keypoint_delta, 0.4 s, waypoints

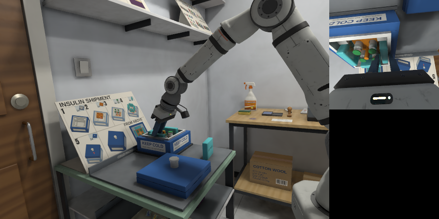R -48 232 807, -40 88 27, -56 0 -83, 28. Camera 333, -1 17 99, 100 7 0

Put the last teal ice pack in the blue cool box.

R517479493507502507497501492
